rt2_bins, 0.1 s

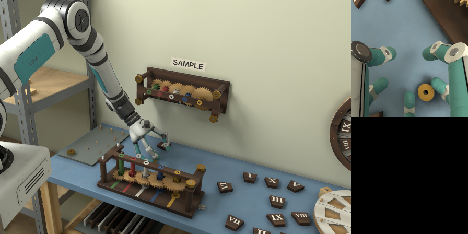R 574 -302 58, -18 -69 -70, 14 68 -72, 70, tips 0 -43 146, 40 -13 146, 25 35 146, -25 35 147, -41 -13 146. Base. Camera -422 -463 688, 90 10 -43, 14 -99 6

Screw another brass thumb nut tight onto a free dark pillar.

0 128 130 127 142 127 132 162 128 131 128 125 129 128 126 126 128 130 126 128 131 129 128 128 128 128
